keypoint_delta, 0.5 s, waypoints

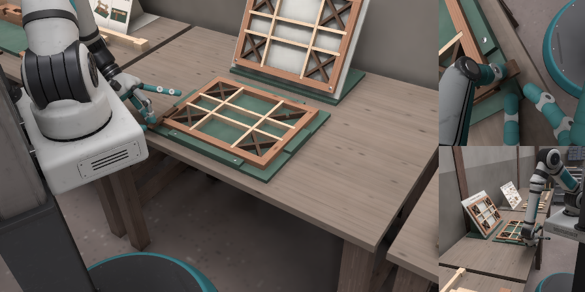R -257 733 1023, 55 72 -43, -57 70 44, 28, tips 0 -22 147, 113 -36 129, 13 18 147, -13 17 146, -112 -37 130. Base. Camera 769, -5 63 77, 100 8 0

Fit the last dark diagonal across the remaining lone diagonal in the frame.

R516503487506489496503498498t500499500i501499500m500500500r499504501l499500500 B500500500
